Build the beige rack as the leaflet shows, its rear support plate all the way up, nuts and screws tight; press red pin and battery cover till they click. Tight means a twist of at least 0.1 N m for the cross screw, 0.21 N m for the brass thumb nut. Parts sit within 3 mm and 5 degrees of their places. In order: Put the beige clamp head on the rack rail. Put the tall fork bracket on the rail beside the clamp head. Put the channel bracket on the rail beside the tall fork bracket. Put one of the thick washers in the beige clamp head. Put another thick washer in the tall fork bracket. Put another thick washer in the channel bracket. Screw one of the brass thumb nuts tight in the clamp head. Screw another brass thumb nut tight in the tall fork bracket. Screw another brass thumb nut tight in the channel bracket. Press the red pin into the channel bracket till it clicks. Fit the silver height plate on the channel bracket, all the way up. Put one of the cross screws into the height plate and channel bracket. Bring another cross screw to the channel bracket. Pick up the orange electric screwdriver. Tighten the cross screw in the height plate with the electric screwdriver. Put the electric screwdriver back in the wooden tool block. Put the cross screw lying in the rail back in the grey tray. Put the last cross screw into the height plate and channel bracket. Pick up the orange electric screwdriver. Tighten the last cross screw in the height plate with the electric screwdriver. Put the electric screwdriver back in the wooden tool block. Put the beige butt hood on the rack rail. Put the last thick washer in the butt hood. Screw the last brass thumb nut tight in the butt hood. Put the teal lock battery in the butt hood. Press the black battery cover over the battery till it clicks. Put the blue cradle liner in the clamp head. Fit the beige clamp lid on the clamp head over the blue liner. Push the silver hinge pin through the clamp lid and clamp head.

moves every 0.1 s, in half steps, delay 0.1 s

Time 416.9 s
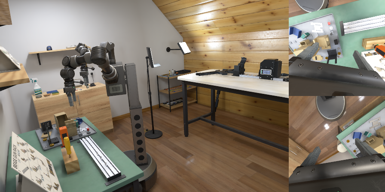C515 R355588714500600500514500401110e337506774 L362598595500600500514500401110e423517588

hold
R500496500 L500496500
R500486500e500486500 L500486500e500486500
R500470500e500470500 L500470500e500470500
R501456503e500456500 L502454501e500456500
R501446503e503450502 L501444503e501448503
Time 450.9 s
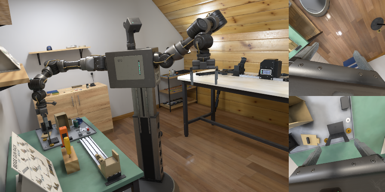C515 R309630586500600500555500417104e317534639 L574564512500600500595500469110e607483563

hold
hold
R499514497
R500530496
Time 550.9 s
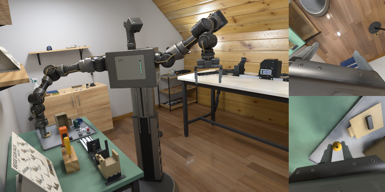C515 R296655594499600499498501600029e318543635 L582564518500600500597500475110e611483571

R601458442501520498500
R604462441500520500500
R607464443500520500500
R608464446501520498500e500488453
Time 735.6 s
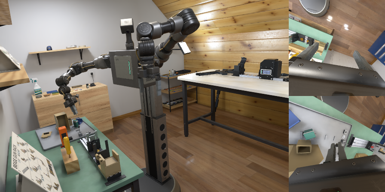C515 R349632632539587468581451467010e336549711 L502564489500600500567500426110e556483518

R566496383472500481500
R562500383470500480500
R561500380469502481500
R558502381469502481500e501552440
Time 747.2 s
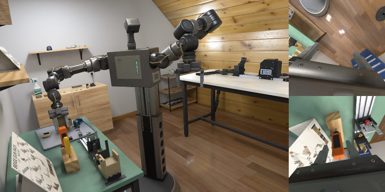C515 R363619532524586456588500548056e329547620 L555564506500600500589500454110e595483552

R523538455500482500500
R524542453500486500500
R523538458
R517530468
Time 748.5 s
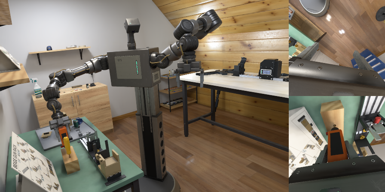C515 R370631519529586459582500557044e339553606 L555564506500600500589500454110e595483552

R500500500500500500490
R500500500500500500490
R500490500500500500490
R500470500
R500446500
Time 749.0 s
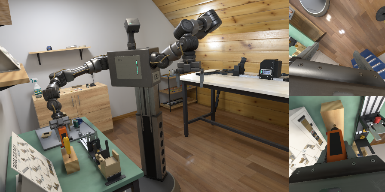C515 R370631519529587459582500557043e339553606 L555564506500600500589500454110e595483552

R500428500
R501420503500498500500
R500420504499496502500e491452504
R502428513491482506500e484456518
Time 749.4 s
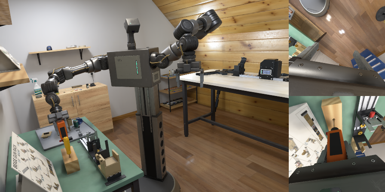C515 R370619519529587459582500557043e337547606 L555564506500600500589500454110e595483552

R505442526479462515500e473466540
R507456539470444522500e467476557
R504466547466436526500e465480561
R506476548465436528500
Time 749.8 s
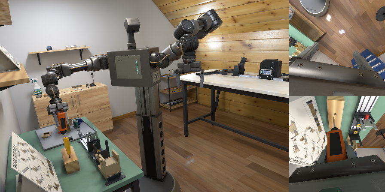C515 R371608523530584456567514573043e333540613 L555564506500600500589500454110e595483551

R506490548462436531500
R507500546461438533500
R507514546463440534500
R507524546463440534500
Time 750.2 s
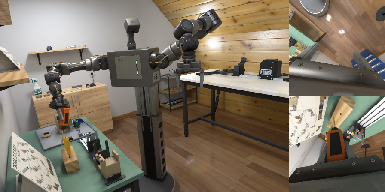C515 R372605532534579449526544586043e327539625 L555564506500600500589500454110e595483552

R506536548460440534500
R506544548459442536500
R506546548458442538500
R507546546457444540500e493524550
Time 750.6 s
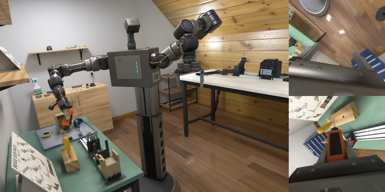C515 R373612541537573443481566573043e324545636 L555564506500600500589500454110e595483552

R505544545457446540500e495524551
R507546546458446542500
R506546548458448542500
R506546548457450544500
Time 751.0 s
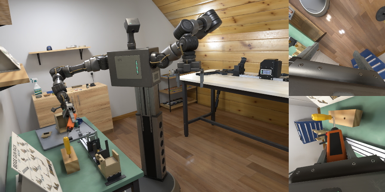C515 R374621549540567438441571539043e323550646 L555564506500600500589500454110e595483551

R506546548455452543500
R506546548454452545500
R508548549453452546500
R506546548454454549500
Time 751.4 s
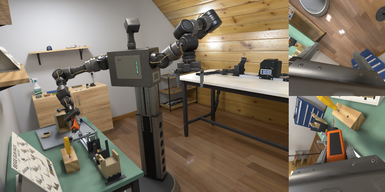C515 R376630558543560433417555496043e323556655 L554564506500600500589500454110e595483551

R506546548454456549500
R504550544456460546500e508528517
R505562543458464542500
R505566531469474532500
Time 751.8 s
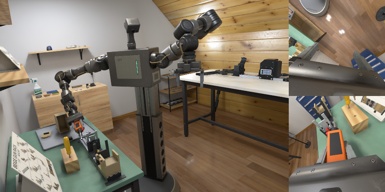C515 R376638566545554429411525462043e325561661 L555564506500600500589500454110e595483551

R504566516482486517500
R502548504
R502524501499500502500
hold
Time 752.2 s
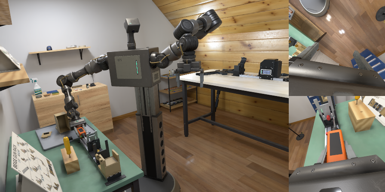C515 R377652571547549427416500446043e327569659 L554564506500600500589500454110e595483551

hold
hold
R504492493497498498500
R508488486493498496500
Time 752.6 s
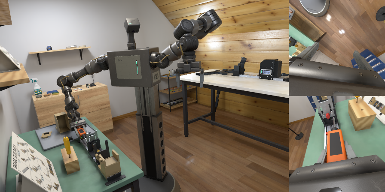C515 R377652571546550427415500447043e327569659 L555564506500600500589500454110e595483551

R512488484491498495500
R510492487
R509494489497500498500
R508496491
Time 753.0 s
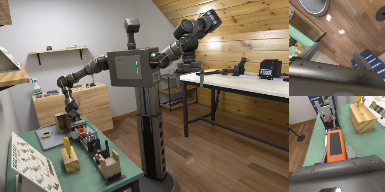C515 R379651569548546425416500446043e328571658 L554564506500600500589500454110e595483551

R508498491
R505498491
hold
R501500498
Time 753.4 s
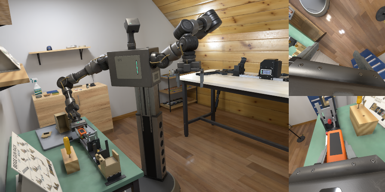C515 R380650567548545425416500446043e328571657 L554564506500600500589500454110e595483551

hold
hold
hold
R503498499
R505498496
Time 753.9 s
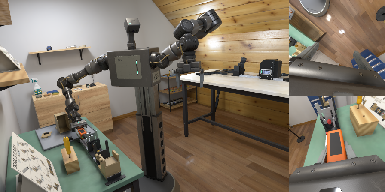C515 R380651566548545425416500446043e328572656 L555564506500600500589500454110e595483551

hold
hold
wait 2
R504498493
R505498491
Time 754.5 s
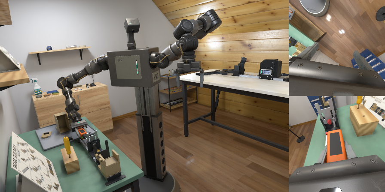C515 R380651566548545425416500446043e328572656 L554564506500600500589500454110e595483551

hold
R507496492
hold
hold
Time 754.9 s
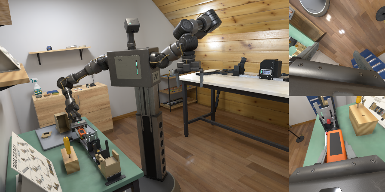C515 R380651566547546425415500447043e328572656 L554564506500600500589500454110e595483551

hold
hold
hold
R511494493
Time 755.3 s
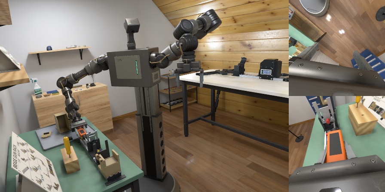C515 R380651566546547425415500448042e328571656 L554564506500600500589500454110e595483551

hold
R510494495
R510494495
hold
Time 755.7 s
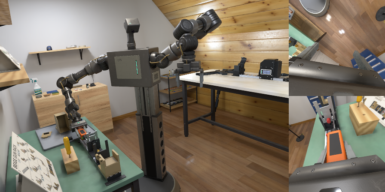C515 R380651566548547426416500446042e328571656 L554564506500600500589500454110e595483551

hold
R503494490
hold
R500498488
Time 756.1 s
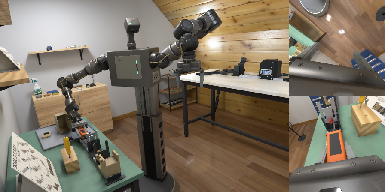C515 R381651567550545426417500444042e328572656 L554564506500600500589500454110e595483551

hold
hold
hold
R508506495
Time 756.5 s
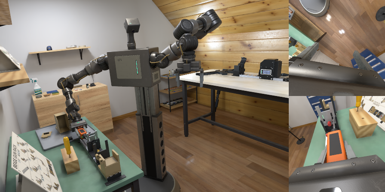C515 R380650566548542423415499447042e329573657 L554564506500600500589500454110e595483551

hold
hold
hold
hold
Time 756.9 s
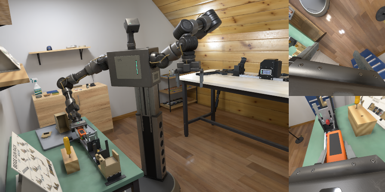C515 R380651565546545424414500448042e328572656 L554564506500600500589500454110e595483551

R512494496
hold
hold
hold
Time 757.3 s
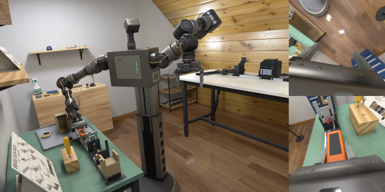C515 R380651566547547425416500447042e328572656 L554564506500600500589500454110e595483551

hold
hold
hold
hold
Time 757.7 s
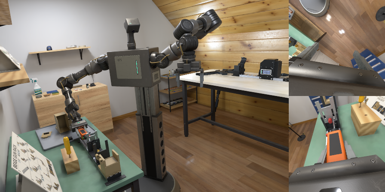C515 R381651566550546426417500444042e328572655 L554564506500600500589500454110e595483551

hold
hold
hold
hold
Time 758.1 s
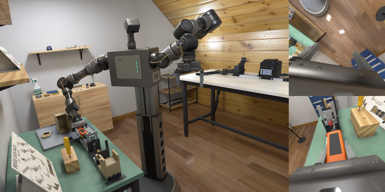C515 R381649566549542424416499445042e328572656 L554564507500600500589500454110e595483551

hold
hold
hold
hold
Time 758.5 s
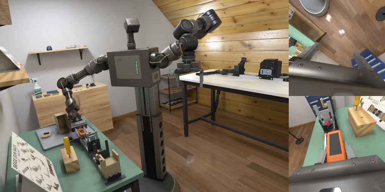C515 R380650565546544423414500448042e329573656 L554564506500600500589500454110e595483551

hold
R503498511
R497498524
R500506531
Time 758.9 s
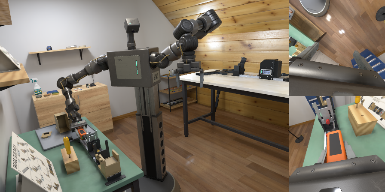C515 R380651566546546424415500448042e328572656 L554564506500600500589500454110e595483551

R510514525
R512516512
R511510497
R509502489
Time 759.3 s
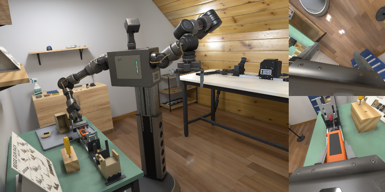C515 R381653570548545425416500446042e329573658 L555564506500600500589500454110e595483552

R508498486
hold
hold
hold
